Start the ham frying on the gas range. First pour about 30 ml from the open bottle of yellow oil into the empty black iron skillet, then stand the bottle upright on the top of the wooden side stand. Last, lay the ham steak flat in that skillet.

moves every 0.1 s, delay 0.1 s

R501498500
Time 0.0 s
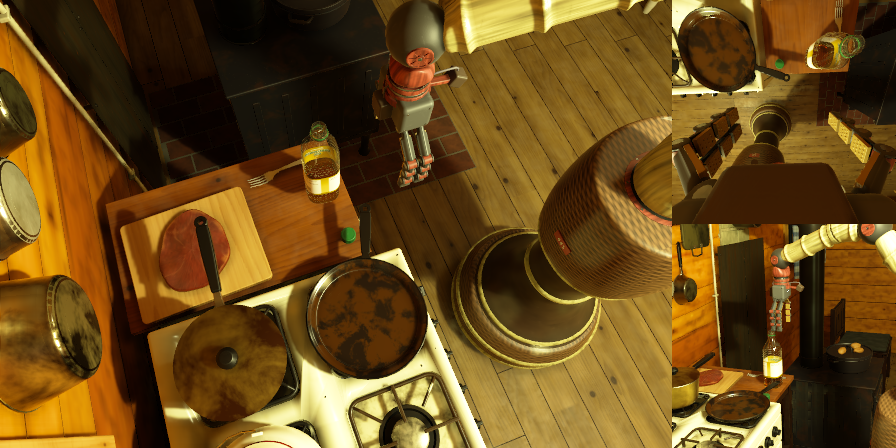C568 R524694367501600500466500594132e624594368

R501499500500501501500
R501501501500503502500
R501504503499505504500
R499507505498508507500
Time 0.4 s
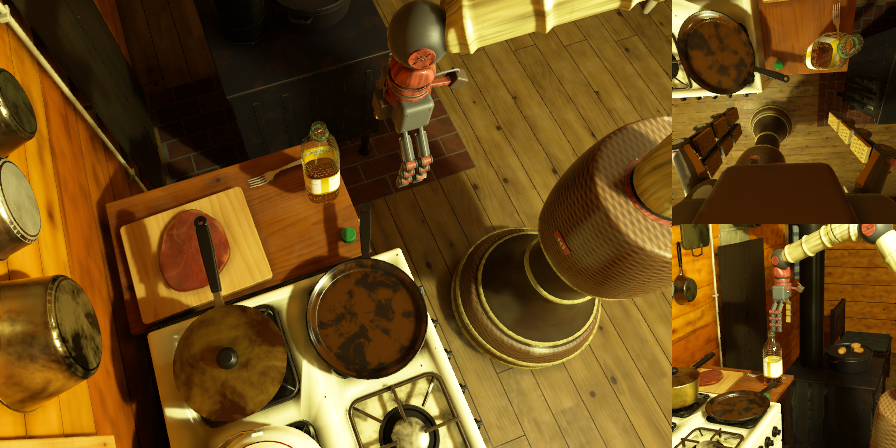C568 R523695367498600500470499595132e626594369

R498510506498512509500
R498511507498514511500
R498513507498514512500
R497513508499513513500
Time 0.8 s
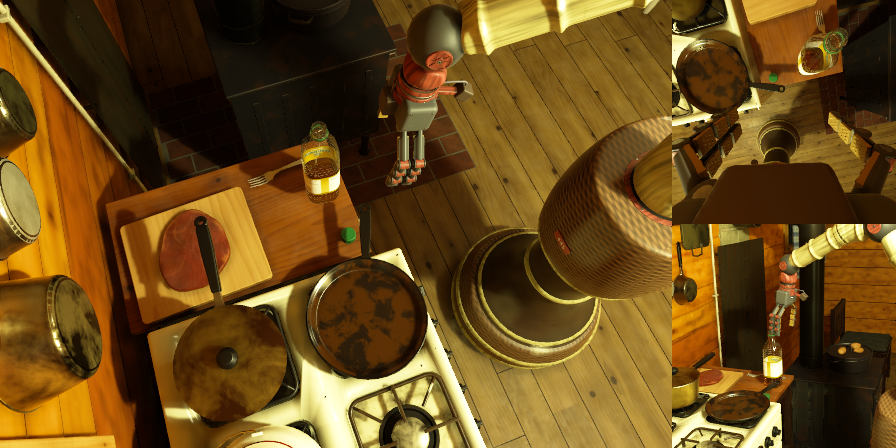C568 R522700370485599499487499599132e630592370

R496515509499511514500
R496518510499509515500
R496521511500506517500
R495522512501504519500
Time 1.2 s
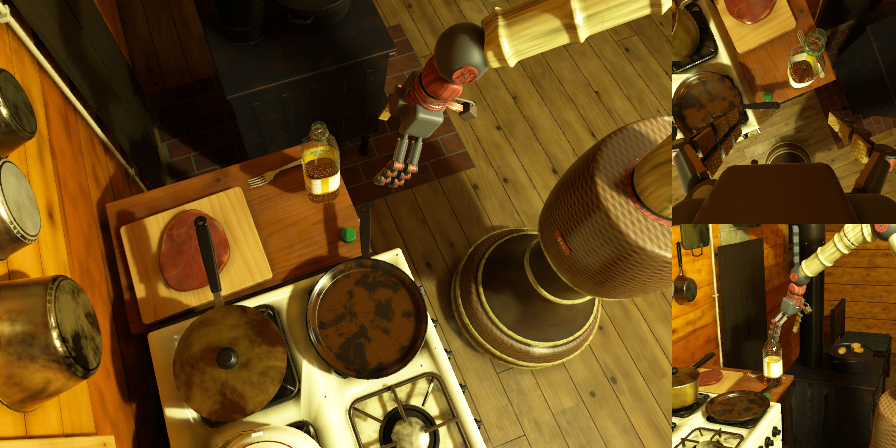C568 R520708374465594501502500600132e635591370

R495522513501503519500
R495523513501502519500
R494524514502502519500
R494523514502502520500
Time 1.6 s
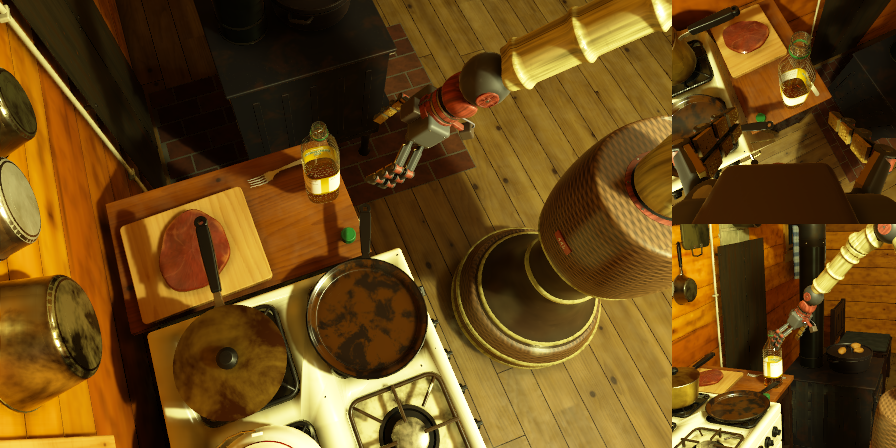C568 R517718379442581504507500600132e637593372

R495523514502502520500
R496524515502502520500
R495523514502500519500
R495522513502499518500
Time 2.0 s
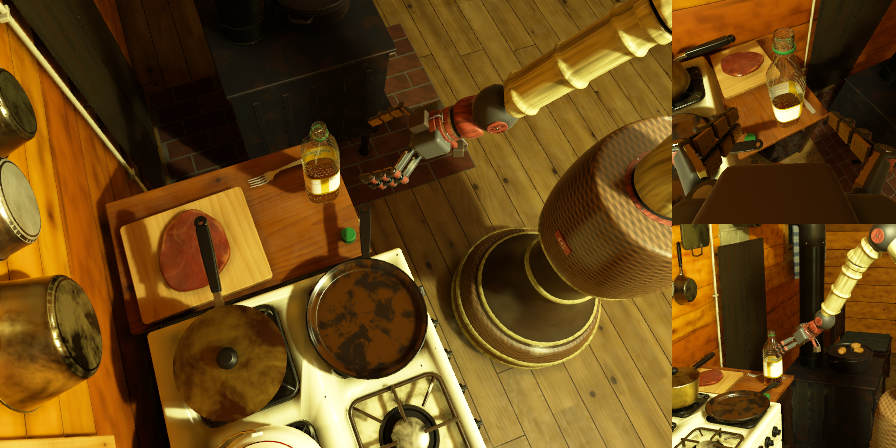C568 R514729385422562507510501600132e631600373

R496519512502496516500
R497518510501492515500
R497515508500489514500
R498515507500487512500
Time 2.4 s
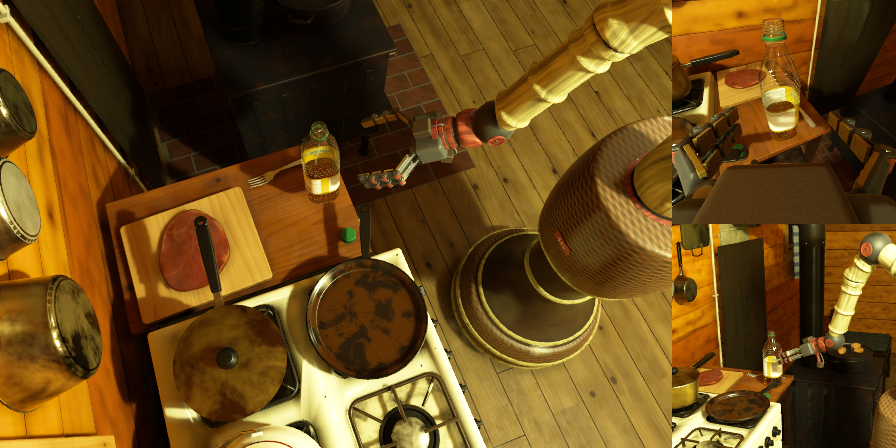C568 R512737389410543501501501600132e620612379

R498513506500486511500
R499511505500487509500
R499508504500491507500
R500505502499494505500
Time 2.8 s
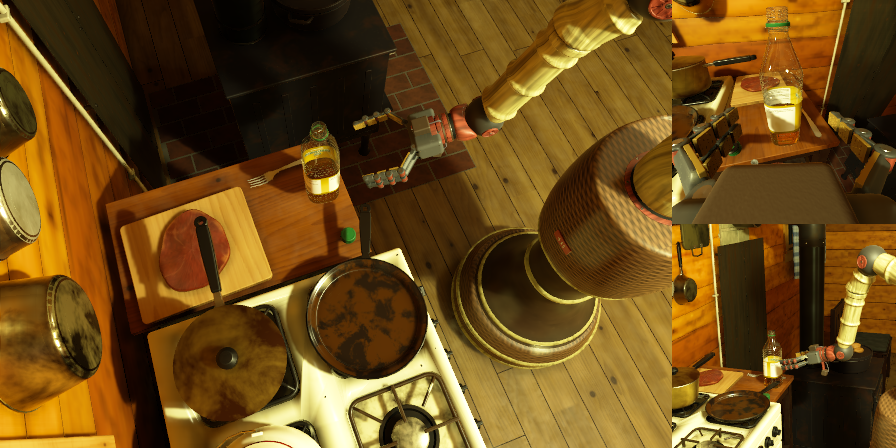C568 R510744392406529482482500598132e611626392

R502502500500497503500
hold
hold
hold
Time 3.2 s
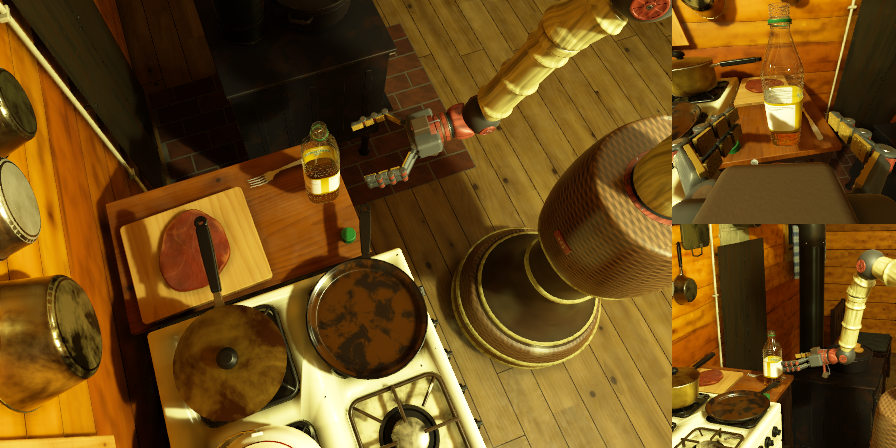C568 R510745392406526480479500598132e609628394

hold
hold
R501497500
R501496500
hold
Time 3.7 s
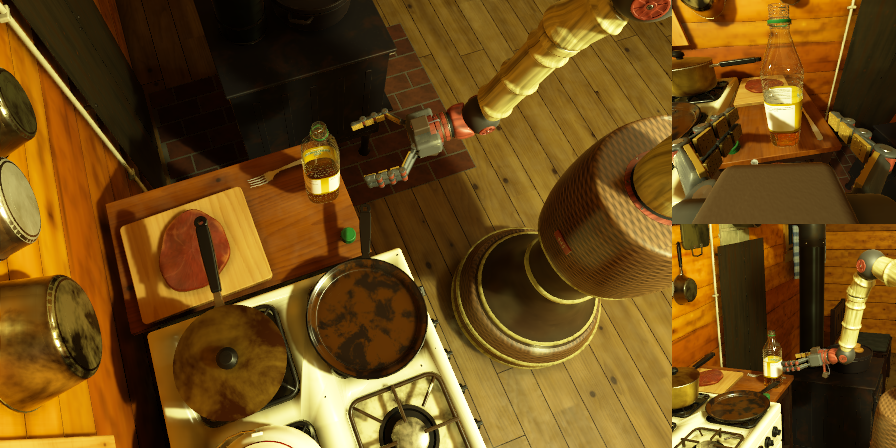C568 R510744392406526480479500598132e609628394

hold
R501498499
R496499498
R490500497500499500462
R482503495
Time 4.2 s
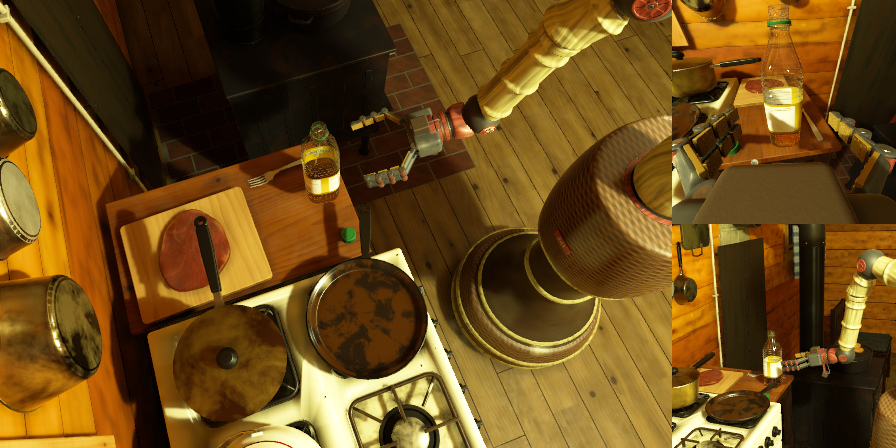C568 R509744392406526480479500598132e608628394

R474505493
R469506492
R468506492
R472505493
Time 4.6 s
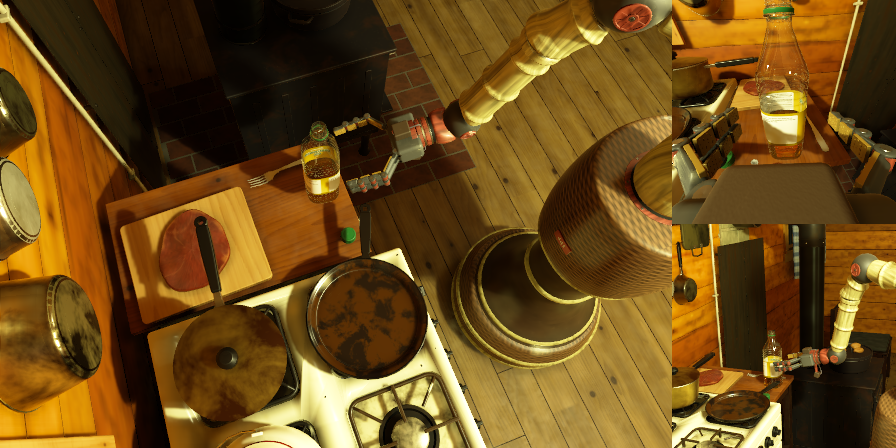C568 R499747390406526479478500598131e603632392

R479504494
R487502496
R492500498
hold
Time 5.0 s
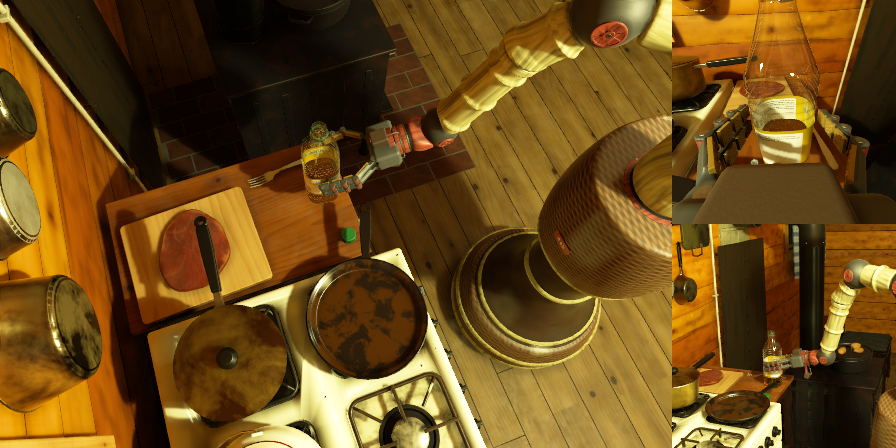C568 R488750387406526479478500598101e598637390

R500498499
hold
R502498499500500500477
hold
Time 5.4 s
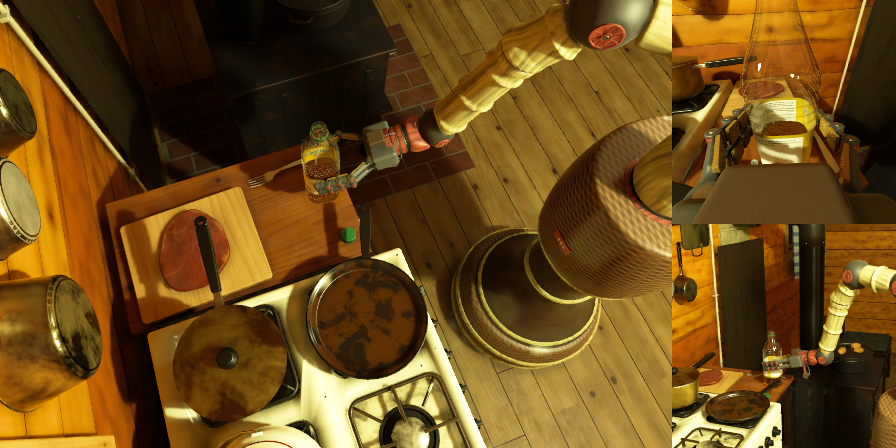C568 R487750387406526479478500598094e598637390

hold
hold
hold
hold
hold
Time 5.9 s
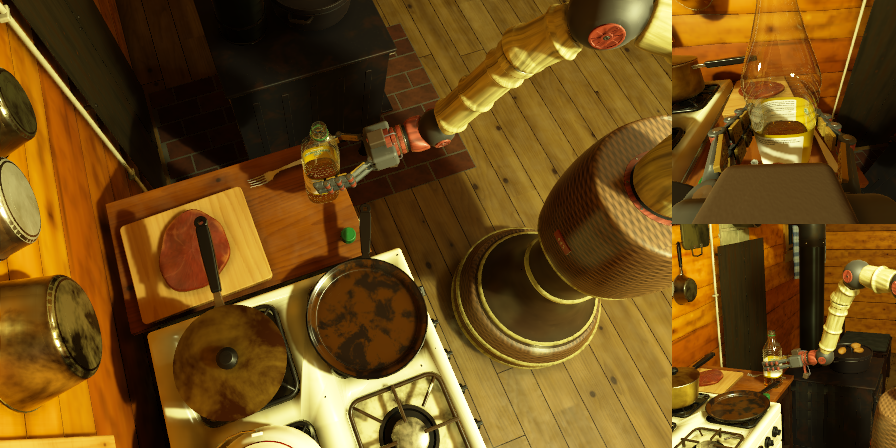C568 R487750387406526479478500598082e598637390

hold
hold
hold
hold
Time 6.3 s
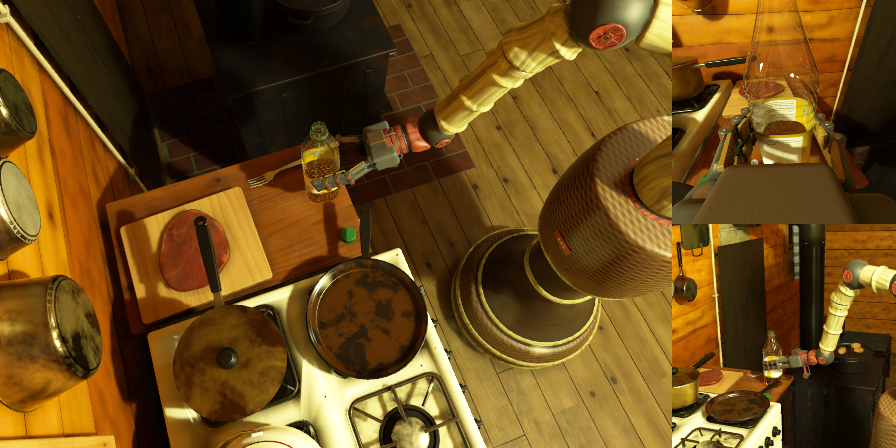C568 R487750387406526479478500598074e598637390

hold
R501496499
R501493499
R502490497502500501500
R502487495505500501500
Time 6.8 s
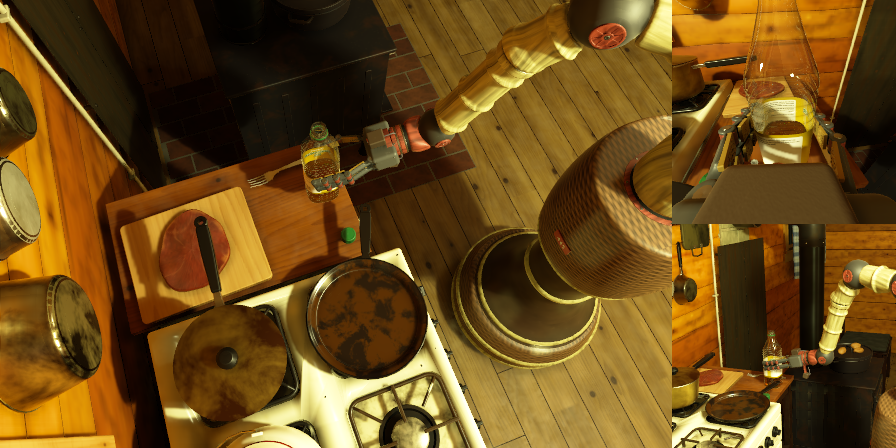C568 R487749387406527479478500598074e598636389

R504487492508500501500
R505486490510500502500
R506489487512500502500
R506491485515500503500
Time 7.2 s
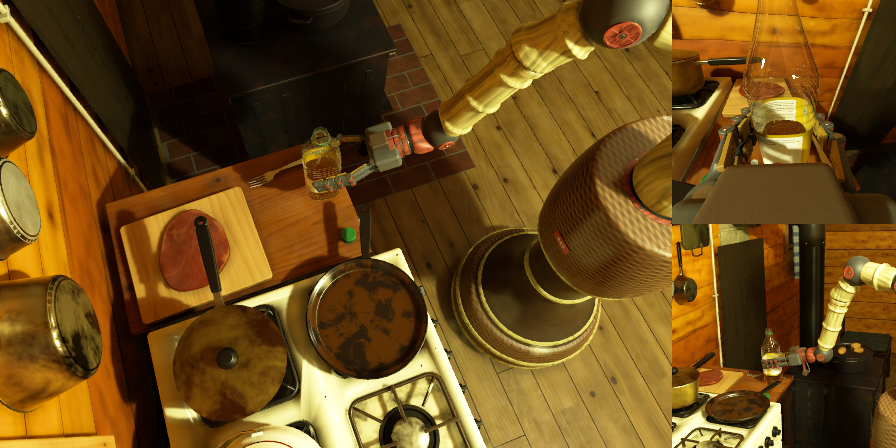C568 R488746384406527482478489597074e601633386

R507494483517499503500
R508495482518499503500
R507495482519500503500
R507496482519500503500
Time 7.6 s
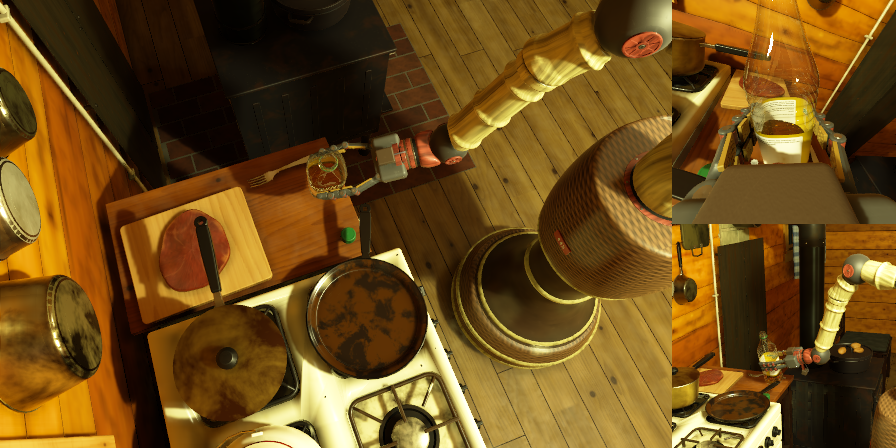C568 R491743377404527489479462590074e603630378

R508496481518499503500
R508496481518499504500
R508496481519499504500
R507496482519499504500
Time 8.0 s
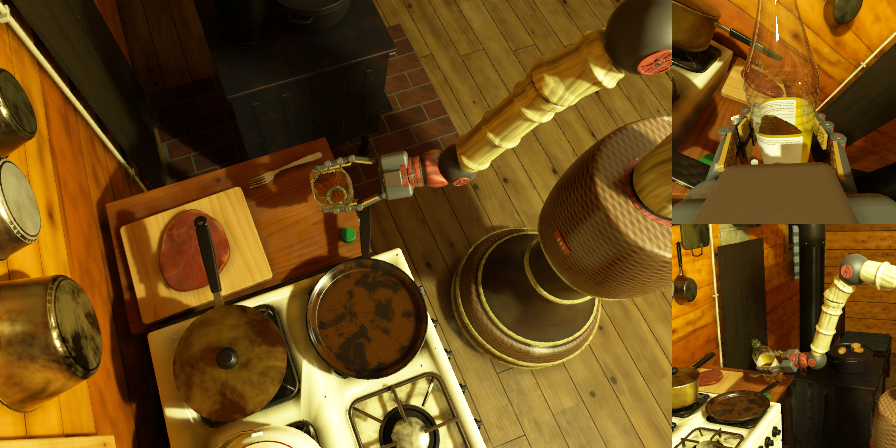C568 R494743369403524495481438576074e605631370

R507495482519499504500
R508495482518499505500
R507495481518499505500
R507496481519499505500
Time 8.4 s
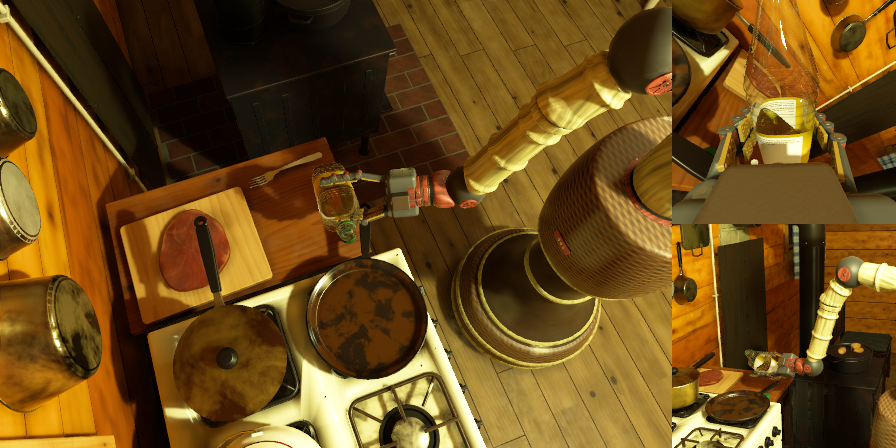C568 R496742362402519500484420558074e605632365

R507496482519499506500
R508496483518499506500
R507496484517499505500
R506496485515499505500
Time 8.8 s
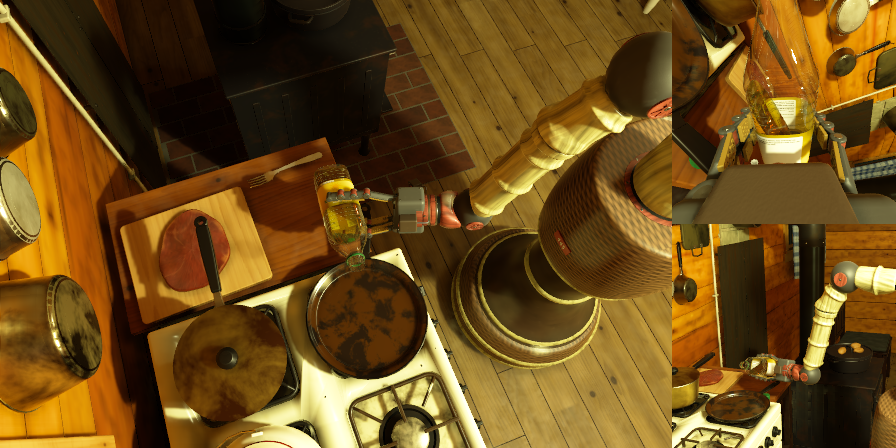C568 R499741355401511503490407534074e604635359

R506496488512499504500
R505497490510499503500
R503497494507500502500
R502497496504500502500
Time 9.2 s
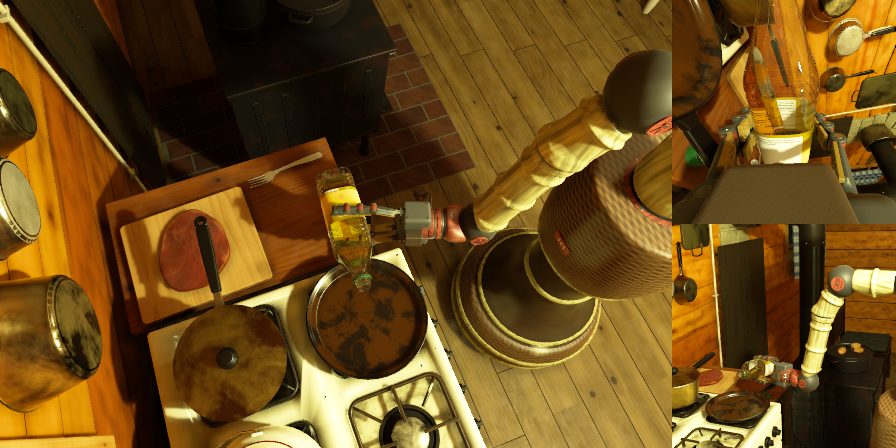C568 R501741349400505503495401516074e604638354

hold
R501497500501500501500
hold
hold
